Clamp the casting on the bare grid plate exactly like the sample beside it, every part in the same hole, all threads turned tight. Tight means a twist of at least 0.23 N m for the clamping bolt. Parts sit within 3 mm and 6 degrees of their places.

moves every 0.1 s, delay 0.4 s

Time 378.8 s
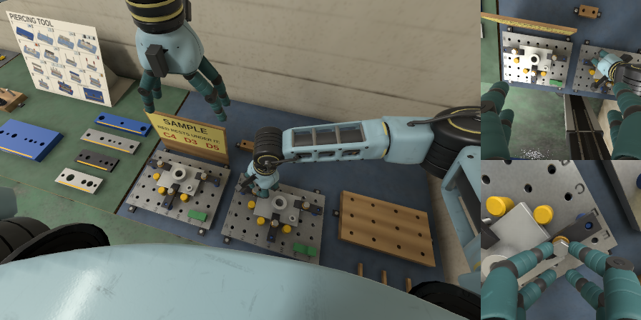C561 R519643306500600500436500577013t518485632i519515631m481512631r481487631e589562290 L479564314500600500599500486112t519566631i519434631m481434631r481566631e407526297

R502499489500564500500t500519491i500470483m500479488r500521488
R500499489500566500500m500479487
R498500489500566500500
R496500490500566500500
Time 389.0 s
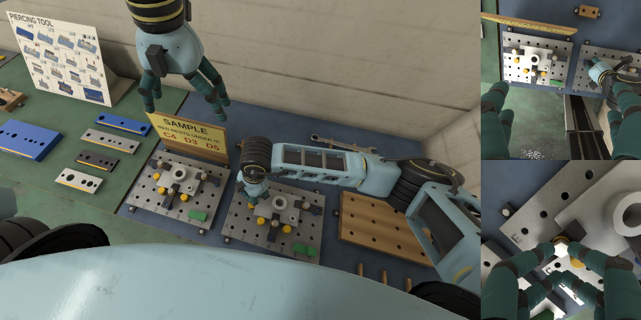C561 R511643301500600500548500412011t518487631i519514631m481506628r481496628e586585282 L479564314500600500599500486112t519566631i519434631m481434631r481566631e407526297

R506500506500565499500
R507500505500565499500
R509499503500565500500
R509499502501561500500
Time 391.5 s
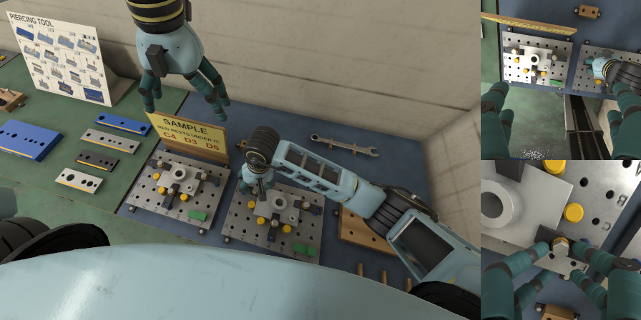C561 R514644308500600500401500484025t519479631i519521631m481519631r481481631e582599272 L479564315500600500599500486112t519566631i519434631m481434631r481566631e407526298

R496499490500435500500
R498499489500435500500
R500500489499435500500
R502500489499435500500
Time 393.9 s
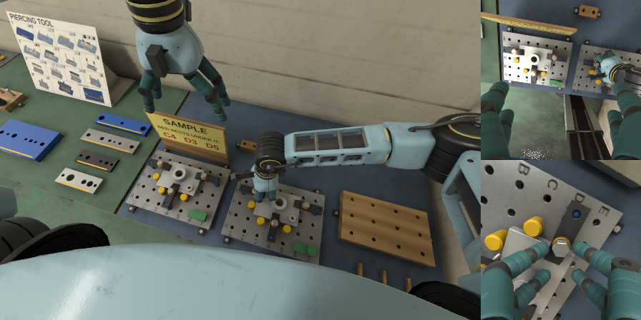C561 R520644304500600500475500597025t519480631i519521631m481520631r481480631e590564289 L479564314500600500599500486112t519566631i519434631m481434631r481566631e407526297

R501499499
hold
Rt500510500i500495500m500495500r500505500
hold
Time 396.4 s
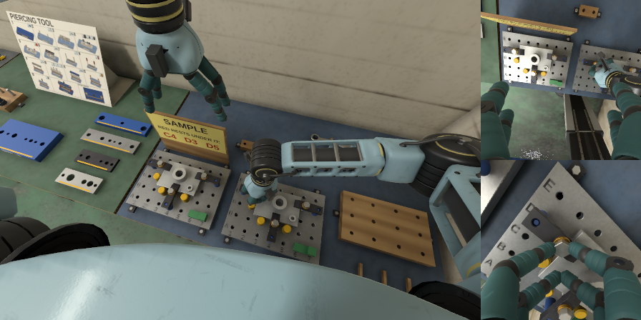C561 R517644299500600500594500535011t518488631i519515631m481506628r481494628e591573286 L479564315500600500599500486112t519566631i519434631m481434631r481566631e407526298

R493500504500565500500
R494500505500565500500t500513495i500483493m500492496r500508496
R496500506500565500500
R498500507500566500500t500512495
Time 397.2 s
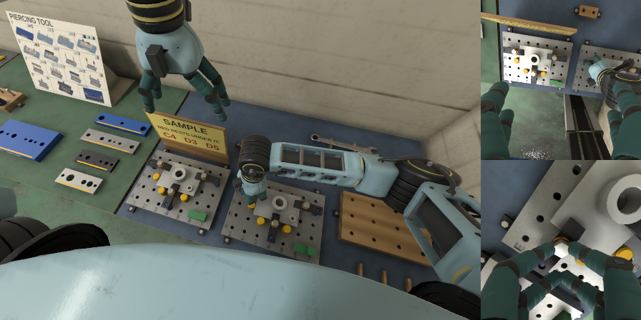C561 R511644302500600500530500405011t518487631i519515631m481506628r481494628e585585282 L479564314500600500599500486112t519566631i519434631m481434631r481566631e407526297

R506500505501565500500
R507500504501565500500
R509500503500566500500
R508500501500554500500
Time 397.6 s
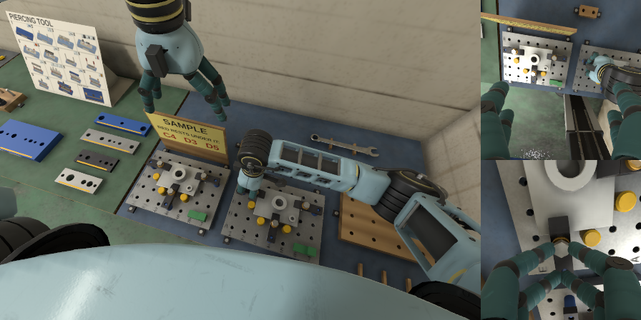C561 R511644305500600499451499413011t518487631i519515631m481506628r481494628e583591278 L479564314500600500599500486112t519566631i519434631m481434631r481566631e407526297

R504500500500532500500
hold
hold
hold
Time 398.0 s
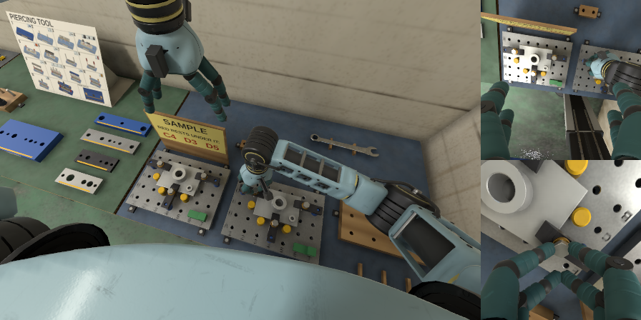C561 R514644307500600500403500475011t518487631i519515631m481506628r481494628e582597273 L479564314500600500599500486112t519566631i519434631m481434631r481566631e407526297

Rt501509496i499487494m500494497r500506497
Rt500503499i500496498m500498499r500502499
Rt500499500i500501500m500501500r500499500
Rt500497500i500503500m500503500r500497500
Rt500495500i500505500m500505500r500495500
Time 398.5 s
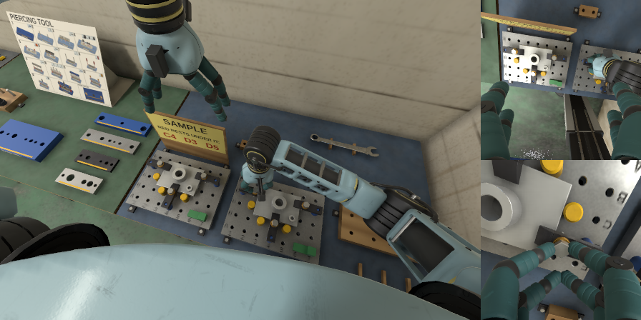C561 R515644308500600500400500493011t518487631i519515631m481506628r481494628e582599271 L479564315500600500599500486112t519566631i519434631m481434631r481566631e407526298

Rt500493500i500507500m500510502r500490502
Ri500504500m500510502r500490502
Rt500498500i500501500m500509502r500491502
R500499498500496500500
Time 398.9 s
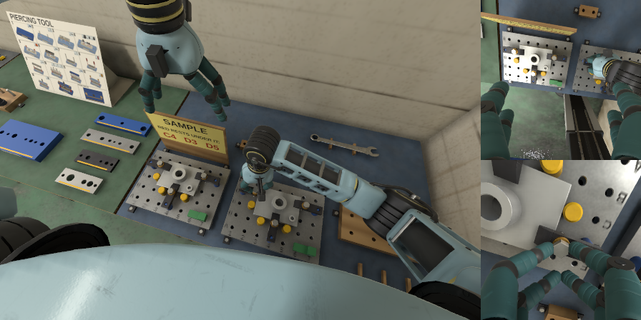C561 R515644308500600500400500493015t518485632i519516631m481508629r481493629e582599271 L479564315500600500599500486112t519566631i519434631m481434631r481566631e407526298

R498499498500478500500
R494499497500456500500
R492500496500441500500
R492500494500436500500
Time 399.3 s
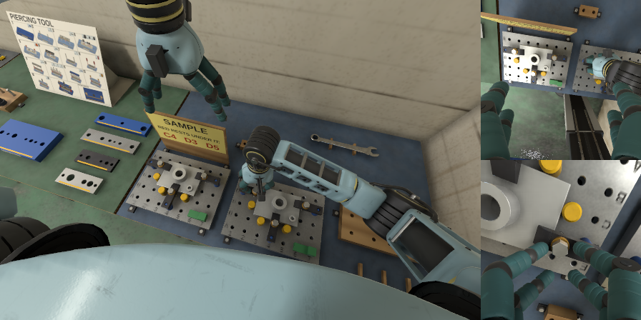C561 R515644308500600500400500493026t518478632i519521631m481517630r481483630e582599271 L479564315500600500599500486112t519566631i519434631m481434631r481566631e407526298

R494500492500435500500
R495499490500434500500
R497499489500434500500
R499499489500435500500
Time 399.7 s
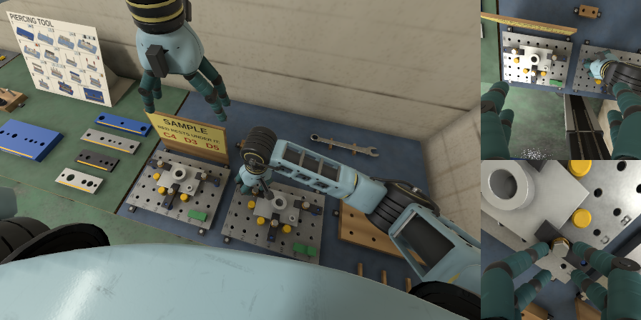C561 R513644307500600500413500451025t518479631i519521631m481520631r481480631e582595275 L479564315500600500599500486112t519566631i519434631m481434631r481566631e407526298

R501499489500435500500
R504499489499435500500
R506500490499434500500
R507500491499434500500
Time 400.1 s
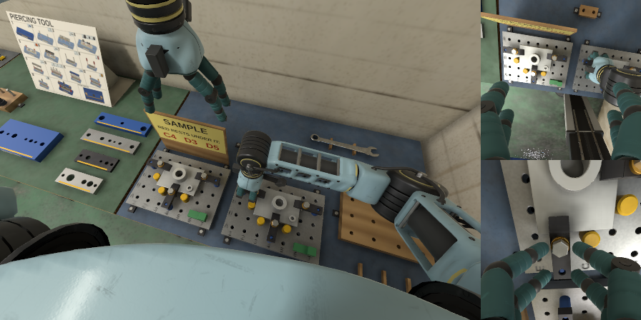C561 R511644304500600500476500403025t518479631i519521631m481520631r481480631e583590279 L479564314500600500599500486112t519566631i519434631m481434631r481566631e407526298

R508500492500435500500
R509499494500435500500
R510499496499435500500
R510499498499434500500
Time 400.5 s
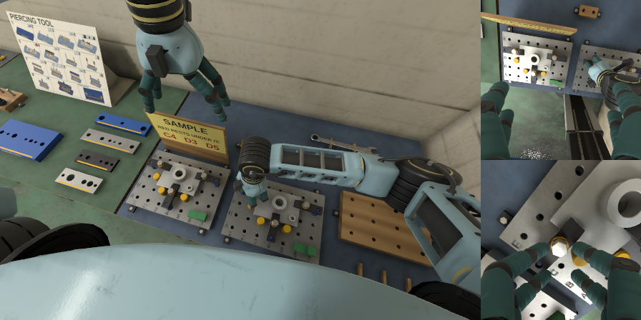C561 R512644301500600500554500416025t518479631i519521631m481520631r481480631e586584283 L479564314500600500599500486112t519566631i519434631m481434631r481566631e407526298

R511500500500435500500
R510499502500435501500
R509499504500435500500
R508499506500434500500
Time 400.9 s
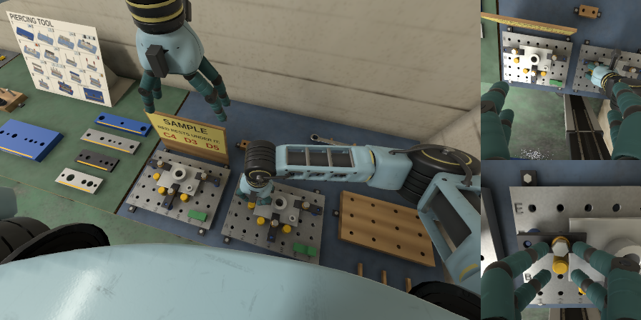C561 R514644299500600500598500482025t518479631i519521631m481520631r481480631e589578285 L479564314500600500599500486112t519566631i519434631m481434631r481566631e407526298

R507500507500434500500
R505500508499434500500
R503500508500435500500
R501499509500435500500
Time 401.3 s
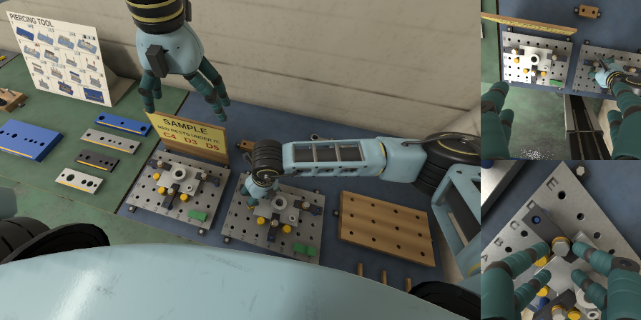C561 R518644299500600500581500559025t518479631i519521631m481520631r481480631e591571287 L479564314500600500599500486112t519566631i519434631m481434631r481566631e407526298

R498499509500435500500
R497499508500438500500
R497499505500457500500
R499499502500478500500
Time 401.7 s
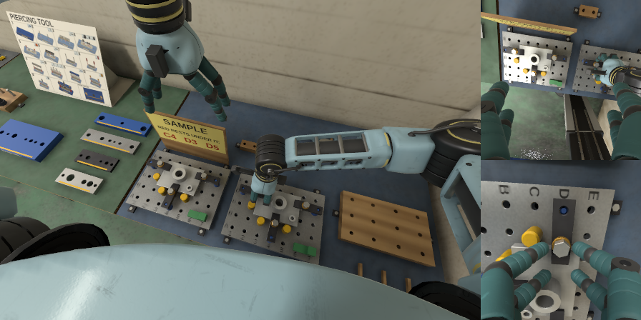C561 R520644302500600500512500599025t518479631i519521631m481520631r481480631e591566288 L479564314500600500599500486112t519566631i519434631m481434631r481566631e407526298

hold
hold
hold
Rt500506500i500495500m500496501r500504501
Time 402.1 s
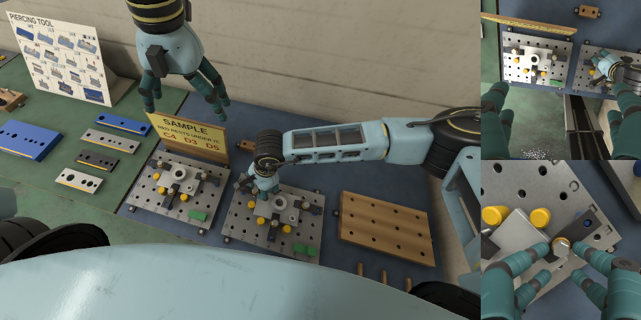C561 R519644306500600500443500582025t518479631i519521631m481520631r481480631e589562290 L479564314500600500599500486112t519566631i519434631m481434631r481566631e407526297

hold
Rt500506500i500495500m500496500r500504500
Rt500506500i500495500m500494500r500506500
Rt500502500i500495500m500494500r500506500
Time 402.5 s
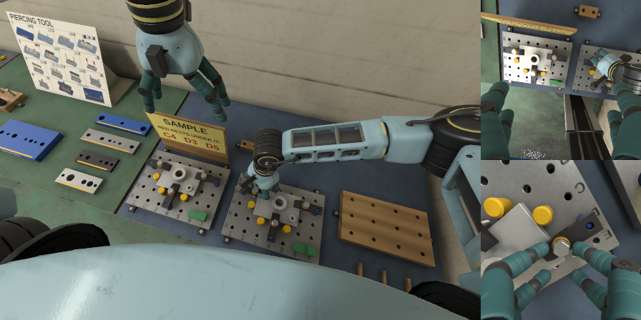C561 R519644306500600500438500578025t518479631i519521631m481520631r481480631e589562291 L479564314500600500599500486112t519566631i519434631m481434631r481566631e407526297

Ri500499500
Rm500494500r500506500
Rm500494500r500506500
Rm500494500r500506500
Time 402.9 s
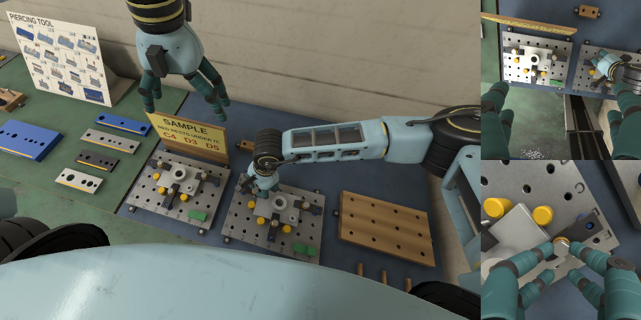C561 R519644306500600500438500578014t518486632i519516632m481514631r481486631e589562291 L479564314500600500599500486112t519566631i519434631m481434631r481566631e407526297

Rt500506497i500492497m500494497r500506497
Rt500515493i500479490m500483490r500517490
Rt500522489i500468482m500472481r500528481
R500500498500504500500t500524488i500465479m500470479r500530479
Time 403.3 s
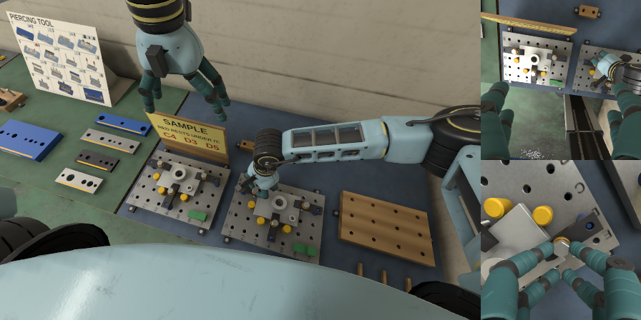C561 R519644306500600500438500578015t518485632i519516632m481508631r481492631e589562291 L479564314500600500599500486112t519566631i519434631m481434631r481566631e407526297

R502499496500523500500r500529479
R503499493500545500500
R503499490500561500500
R502499489501566500500
R500499489500567500500
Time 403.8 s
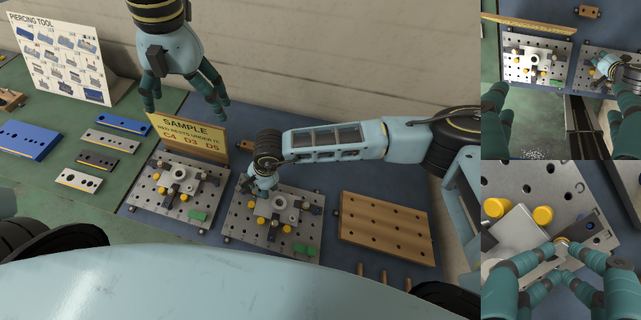C561 R519644306500600500439500579010t518488631i519514631m481505630r481495630e589562291 L479564314500600500599500486112t519566631i519434631m481434631r481566631e407526297

R498500489500567500500
R496500490500567500500
R494499491500567500500
R493499493500567500500
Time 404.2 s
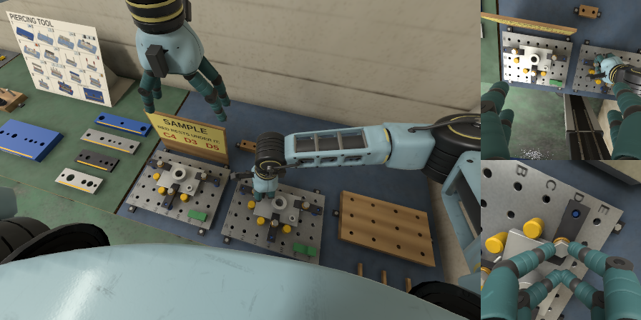C561 R520644303500600500499500600010t518488631i519514631m481505630r481495630e591565289 L479564314500600500599500486112t519566631i519434631m481434631r481566631e407526297

R492500494500568500500
R491500496500568500500
R491499498500567500500
R491500500501567500500
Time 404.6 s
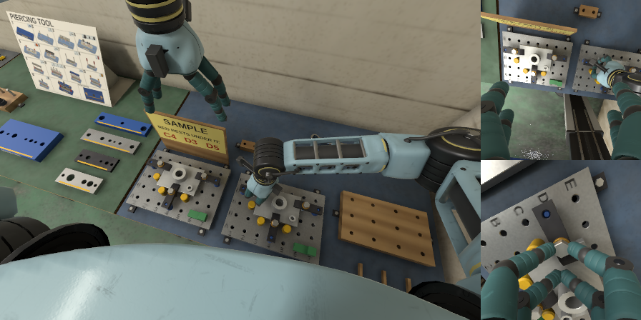C561 R518644300500600500573500568010t518488631i519514631m481505630r481495630e591570287 L479564314500600500599500486112t519566631i519434631m481434631r481566631e407526298

R492500502501567500500
R492499504501568500500
R494499505500567500500
R495500506500567500500
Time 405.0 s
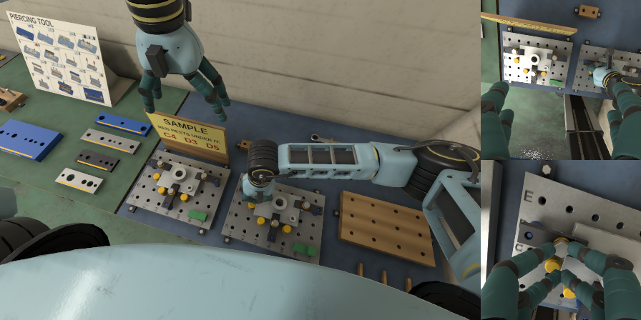C561 R515644299500600499600500491010t518488631i519514631m481505630r481495630e589577285 L479564314500600500599500486112t519566631i519434631m481434631r481566631e407526297

R497500507500567500500
R499499508500568500500
R501500507501565500500
R502500505501552500500
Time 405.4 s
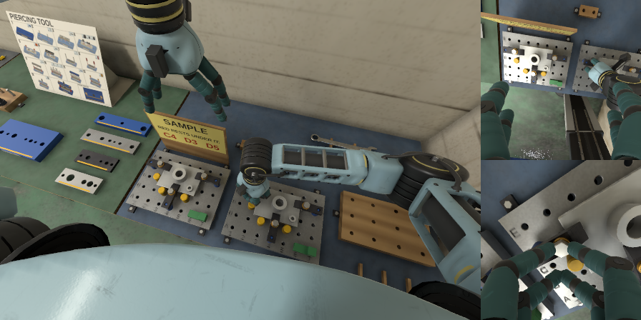C561 R512644301500600500560500420010t518488631i519514631m481505630r481495630e586583283 L479564314500600500599500486112t519566631i519434631m481434631r481566631e407526297

R502499503501537500500
R502500502500527500500
R502500501500524500500
R502499501500523500500
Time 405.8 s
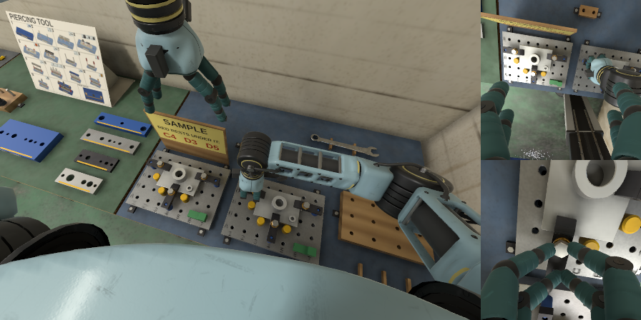C561 R511644304500600500482500402010t517488631i519514631m481505630r481495630e583589280 L479564314500600500599500486112t519566631i519434631m481434631r481566631e407526297

R502499501500523500500
R502499501500522500500
R502499501500522500500
R502499501501523500500t503523488i499467480
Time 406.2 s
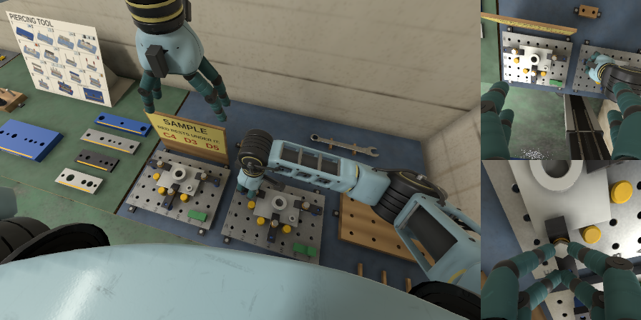C561 R512644306500600500445500417010t517487631i519514631m481505630r481495630e583591278 L479564314500600500599500486112t519566631i519434631m481434631r481566631e407526297

R502500500501522500500i499467480
R502500500500516500500i498467480
R501499499500508500500i498467480
Ri498466480
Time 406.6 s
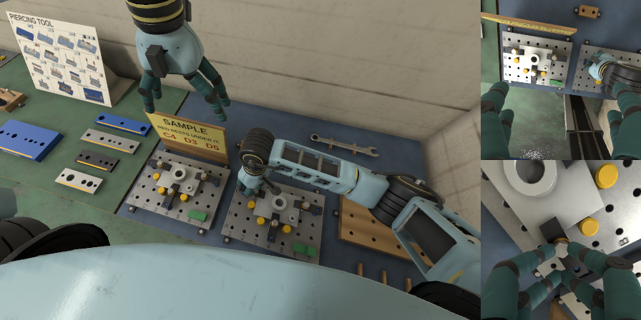C561 R512644307500600499424500435010t516487631i519514631m481505630r481495630e582593276 L479564314500600500599500486112t519566631i519434631m481434631r481566631e407526297

Ri498466480
Ri498466480
Rt501518492i498473486m500477486r500522486
Rt501506498i499490497m500492496r500508496
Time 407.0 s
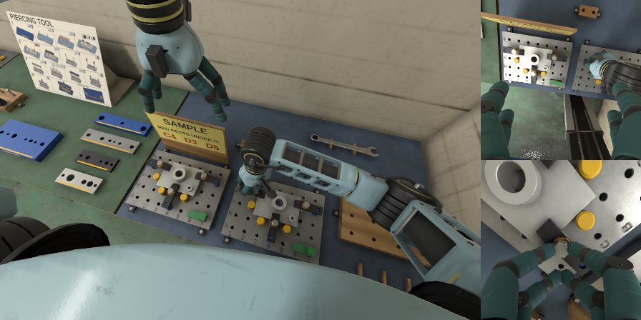C561 R513644307500600500413500451010t517487631i519514631m481505630r481495630e582595275 L479564314500600500599500486112t519566631i519434631m481434631r481566631e407526297

Rt500499500i500501500m500501500r500499500
Rt500497500i500503500m500503500r500497500
Rt500496500i500505500m500505500r500495500
Rt501487499i500514499m500517500r500484500
Rt502486499i500511500r500484501
Rt502493500i500505500
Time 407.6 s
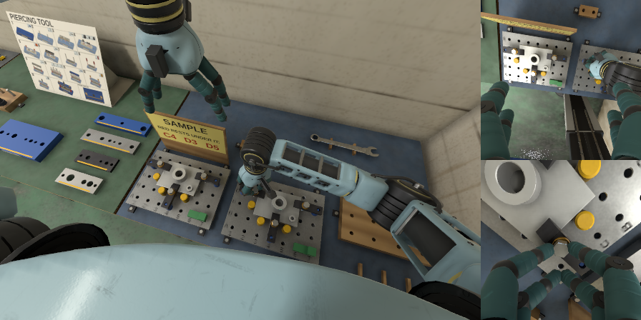C561 R513644307500600500413500451014t517485631i519516632m481507630r481493630e582595275 L479564314500600500599500486112t519566631i519434631m481434631r481566631e407526297

Rt501500500m500507500r500493500
hold
R501498499t500502500r500498500
R502490499
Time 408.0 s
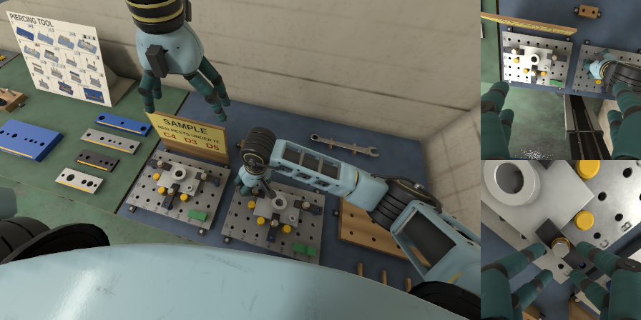C561 R513644307500600500412500452037t518473631i519526631m481520631r481480631e582595275 L479564314500600500599500486112t519566631i519434631m481434631r481566631e407526298

R505480499
R519473500
R535470500e532482500
R550473500e543479494
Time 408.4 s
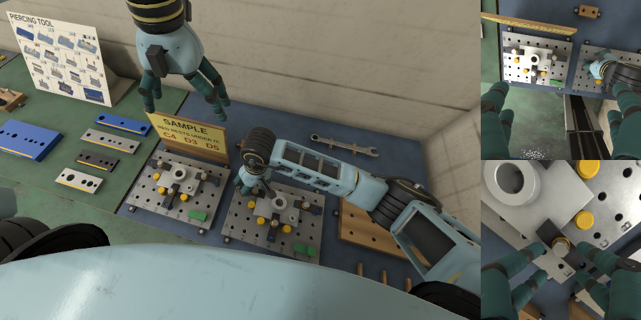C561 R513644307500600500412500452034t519474631i519525631m481525631r481476631e582595275 L479564315500600500599500486112t519566631i519434631m481434631r481566631e407526298

R558476500
R562480500
R563481501
R563481501
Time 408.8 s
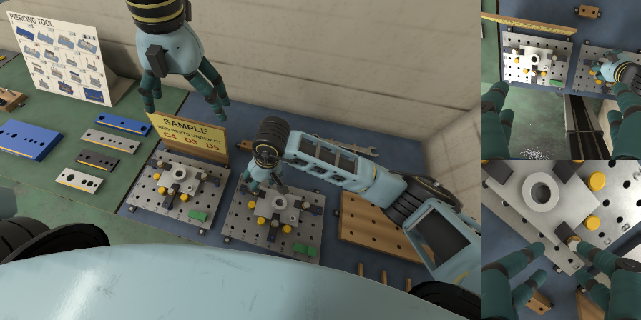C561 R521634307500600500412500452034t519475631i519525631m481525631r481475631e588592276 L479564314500600500599500486112t519566631i519434631m481434631r481566631e407526297

R562481501
R563481501
R563481501
R563481501
